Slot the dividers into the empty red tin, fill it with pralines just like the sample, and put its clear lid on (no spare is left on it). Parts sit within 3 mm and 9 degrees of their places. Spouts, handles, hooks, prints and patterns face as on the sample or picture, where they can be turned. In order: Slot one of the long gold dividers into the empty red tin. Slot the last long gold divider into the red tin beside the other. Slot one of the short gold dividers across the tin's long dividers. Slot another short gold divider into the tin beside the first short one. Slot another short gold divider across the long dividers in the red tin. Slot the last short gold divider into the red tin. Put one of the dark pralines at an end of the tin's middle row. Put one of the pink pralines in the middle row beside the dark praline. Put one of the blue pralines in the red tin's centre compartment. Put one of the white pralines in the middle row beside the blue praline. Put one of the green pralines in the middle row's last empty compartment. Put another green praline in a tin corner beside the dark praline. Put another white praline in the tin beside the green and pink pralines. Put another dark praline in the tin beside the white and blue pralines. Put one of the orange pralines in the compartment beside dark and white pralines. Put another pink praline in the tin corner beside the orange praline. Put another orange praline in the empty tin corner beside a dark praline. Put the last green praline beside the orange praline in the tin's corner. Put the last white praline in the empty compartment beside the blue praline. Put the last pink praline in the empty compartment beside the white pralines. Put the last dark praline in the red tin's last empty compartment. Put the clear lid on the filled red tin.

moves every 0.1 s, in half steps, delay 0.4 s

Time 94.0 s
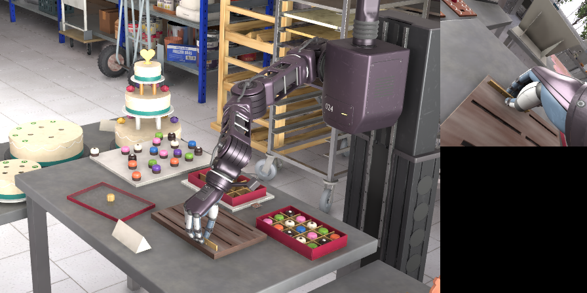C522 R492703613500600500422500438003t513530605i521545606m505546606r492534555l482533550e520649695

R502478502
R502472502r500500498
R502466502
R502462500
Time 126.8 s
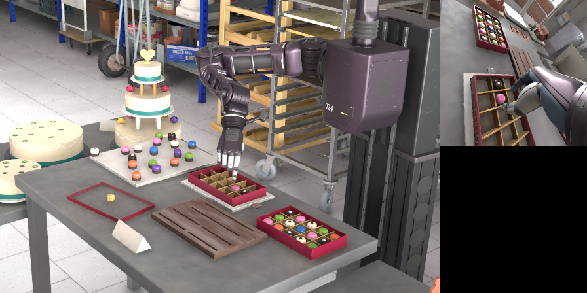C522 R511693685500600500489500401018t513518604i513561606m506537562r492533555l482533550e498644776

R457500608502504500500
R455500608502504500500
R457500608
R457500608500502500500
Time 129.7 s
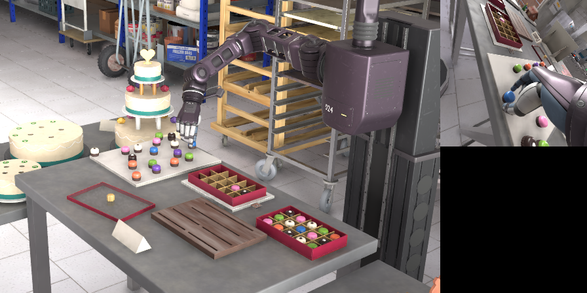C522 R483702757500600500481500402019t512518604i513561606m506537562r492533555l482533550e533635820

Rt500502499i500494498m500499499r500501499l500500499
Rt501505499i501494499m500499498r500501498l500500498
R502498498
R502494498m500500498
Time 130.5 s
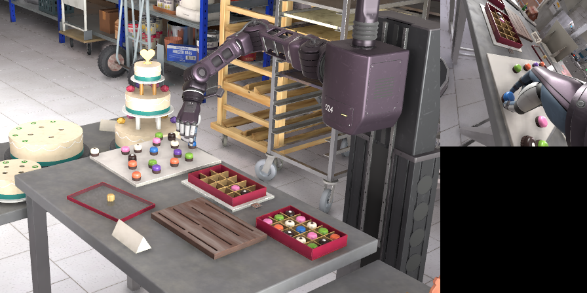C522 R483701757500600500480500402010t513523605i513555606m506536560r492534553l482533548e533635820

R502488498
hold
hold
hold
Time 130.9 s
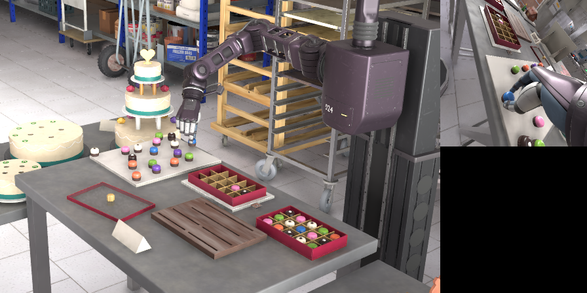C522 R483699757499600500481500402010t513523605i513555606m506537560r492534553l482533548e534634820

R502482498
R502466494
R507464480
R514476461500498500500
R525486433
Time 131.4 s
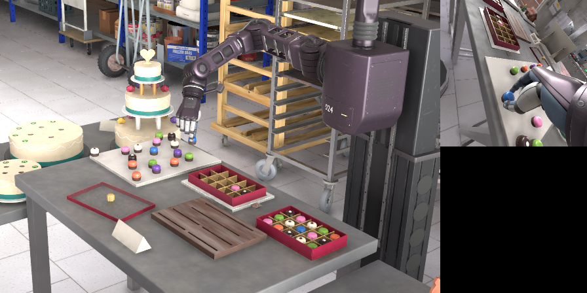C522 R483698757499600500480500402010t513523605i513555606m506537560r492534553l482533548e534634820

R531492410500496500500
R537498396500496498500
R540500390500496498500e440512461
R540500388500496500500e433510451
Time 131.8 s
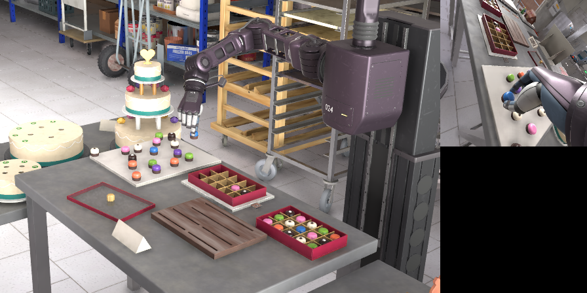C522 R485692750499600500481500402010t513523605i513555606m506537560r492534553l482533548e533634819

R540498388500496500500e431508443
R540500390500496500500e430512431
R541500392500496500500e432512423
R539500396
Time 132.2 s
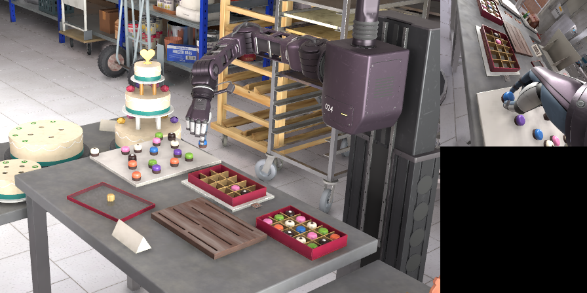C522 R493692729500600500484500401010t513523605i513555606m506537560r492534553l482533548e521637811

R537498402498498500500
R532500414498498500500
R530502426
R523508441500498500500
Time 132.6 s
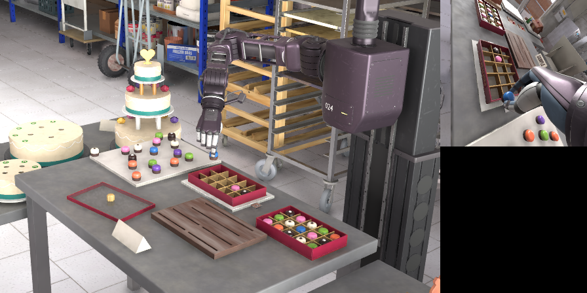C522 R500692708500600501487501401010t513523605i513555606m506537560r492534553l482533548e507639796

R518512453
R511524471
R507534488
R504536498
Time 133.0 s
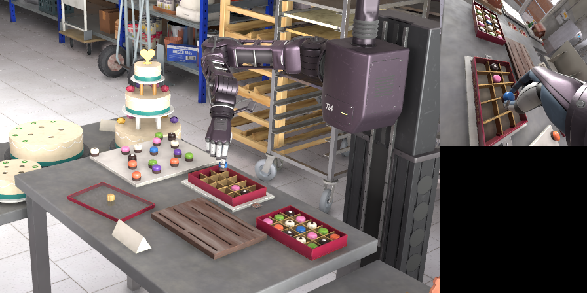C522 R506693692500600500488500401010t513523605i513555606m506537560r492534553l482533548e499642781

R502528500
R502516500
hold
hold
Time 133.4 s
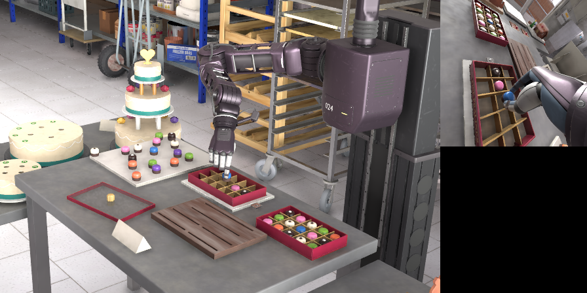C522 R507699689500600500489500401010t513523605i513555606m506537560r492534553l482533548e498646777

hold
R502500498
Rt501503499i500497499r500500499l500500499
Rt500501500i500499500l500500499
Rt500499500i500501500r500500501l500500501
Rt500497500i500503500r500500501l500500501
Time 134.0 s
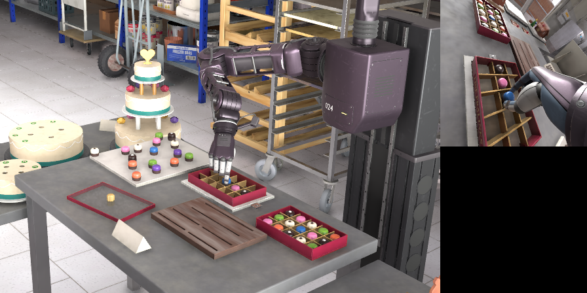C522 R507701689500600500488500401010t513523605i513555606m506537560r492534553l482533548e499647777

Rt500495500i500505500
Rt500495499i500506499m500500501r500500501
Rt500498499i500503499m500500502l500500501
Rr500500501
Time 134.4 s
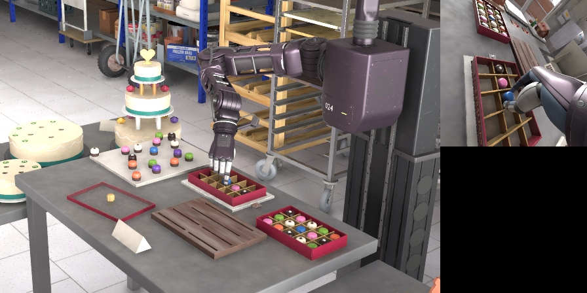C522 R507701689500600500488500401012t513521605i513556606m506537560r492534553l482533548e499647777

Rt500501500i499499500m500500502
R502498500r500500501
R502494500t500499500i500501500
R502478498t500499500i500501500e496480502
R500464500
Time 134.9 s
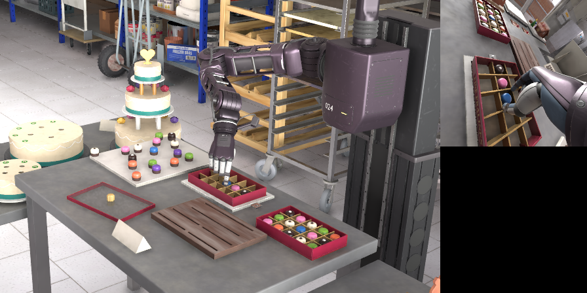C522 R507701689500600500488500401017t513518604i513560605m506536562r492534555l482533549e499647777

R495460510
R487470525
R474482549
R462490572500502500500
R453494591500504500500
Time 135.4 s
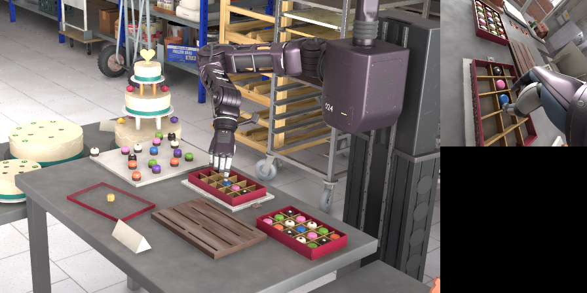C522 R507696689500600500489500401019t513517604i513561605m506536562r492534555l482533550e498643778

R449498599500504500500
R447500601
R445500601502504500500
R445500599
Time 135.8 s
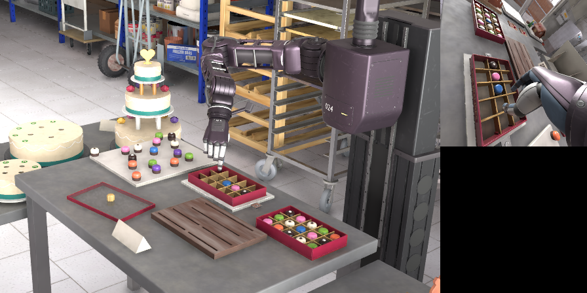C522 R501693700500600500488500401019t513517604i513561605m506536562r492534555l482533550e504640792

R445500599500504500500
R445500599
R447498595500504502500
R450500589
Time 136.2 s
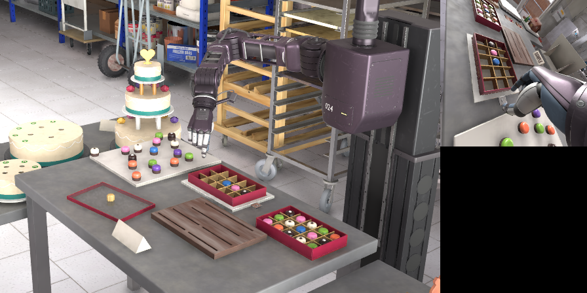C522 R490693720500600500485500401019t513517604i513561605m506536562r492534555l482533550e516638806

R456500580502502500500
R462502570502502500500
R469506558
R478512541
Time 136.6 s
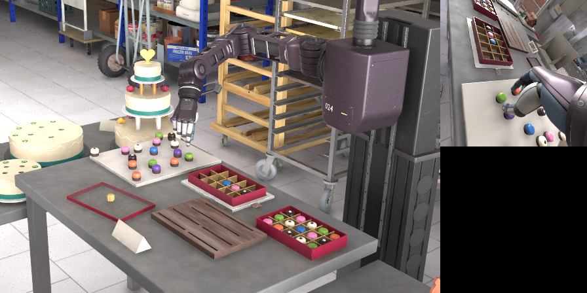C522 R479693740500600499482499402019t513517604i513561605m506536562r492534555l482533550e524636813

R485516527
R493512512
R498506502
hold
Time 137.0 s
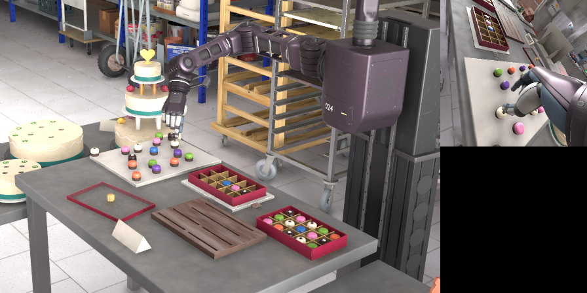C522 R472693754500600500481500402019t513517604i513561605m506536562r492534555l482533550e526636815

hold
hold
R502508500
R502520500
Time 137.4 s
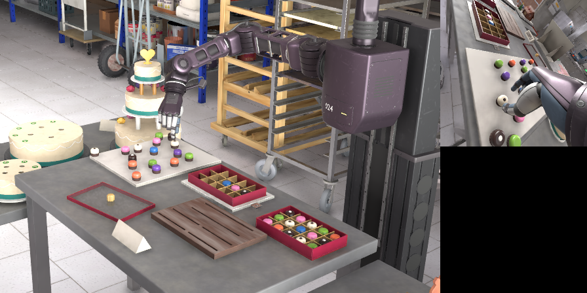C522 R470696757500600500481500402019t513517604i513561605m506536562r492534555l482533550e526636815

R502526500500502500500
R502524500
R502520498
R502514498
R500506498
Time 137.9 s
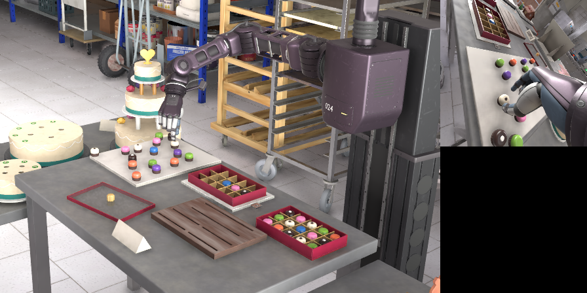C522 R470698757500600500481500402019t513517604i513561605m506536562r492534555l482533550e525636814

hold
hold
Rt500505500i500494500
R502500498t500502500i500496500
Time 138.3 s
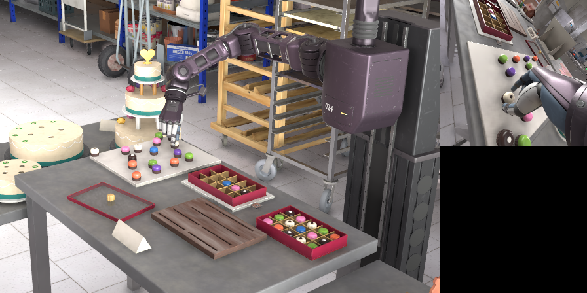C522 R470702757500600500481500402019t513517604i513561605m506536562r492534555l482533550e525637814

Rt500503500i500497499m500500499r499500499l500500499
Rt500503500i500494500m499500500r499500500l500500501
Ri500495500
Rt500503500i500496500r500500501
hold
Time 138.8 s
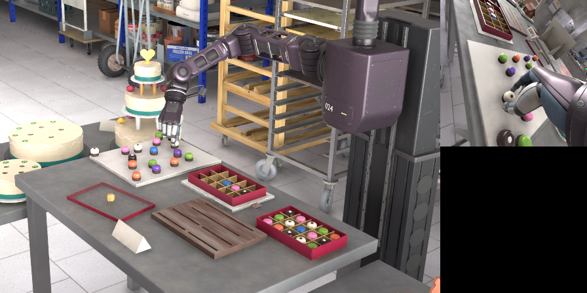C522 R470702757500600500481500402014t513520604i513557605m506536562r492534555l482533550e525637814

Rm500500499r500500499l500500498
Ri500498499m500500498r500500498
R500496498
R500492498
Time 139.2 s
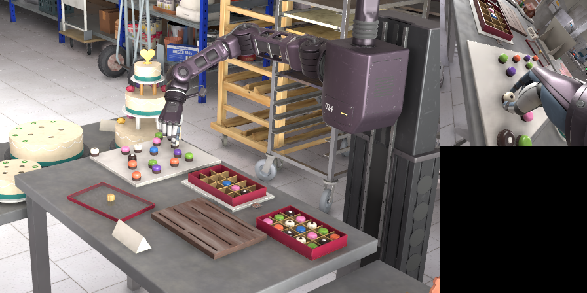C522 R470702757500600500481500402012t513521604i513555606m505536562r491534556l482533550e525637814

R502490498
R502488498
R502486498t500504499m500500499r500500499l501500499
R502484498
hold
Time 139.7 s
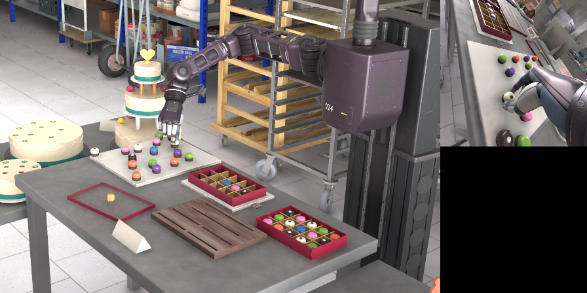C522 R470701757500600500481500402012t513521605i513555605m505536560r491534554l482533548e525637814

hold
Rt500502500i501496500
hold
hold
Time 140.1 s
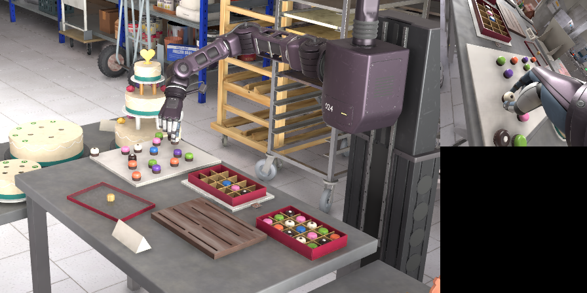C522 R470699757500600500481500402011t513522604i513555605m505537559r492534553l482533548e525636815

R500482498
R502466496
R509464484
R518474467
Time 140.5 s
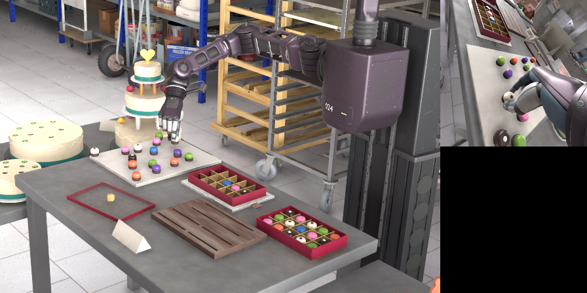C522 R470699757500600500481500402011t513521605i513554606m505536559r492534553l482533548e525636815

R531484442500498500500
R540492422500496500500
R547498407500496500500
R551498401500496500500
